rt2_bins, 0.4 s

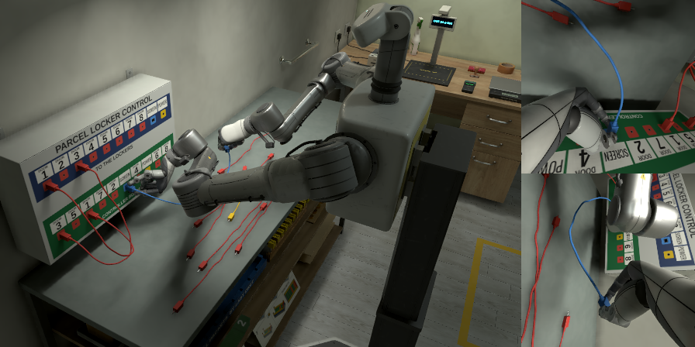R 609 -233 185, 46 -44 -77, 69 73 0, 3, tips 16 38 134, 17 65 135, 7 48 69, -11 46 61. L 755 106 171, 66 75 -3, 2 3 100, 3, tips 17 -38 133, 17 -67 136, 7 -48 67, -11 -46 60. Base. Camera -124 987 1028, 36 -75 -56, -89 -46 3

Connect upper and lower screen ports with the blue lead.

0 128 129 131 140 123 134 255 127 128 128 128 128 128 128 128 128 128 128 128 116 117 131 121 127 130 235 128 132 128 128 124 127 128 128 128 128 128 128 128 128 128
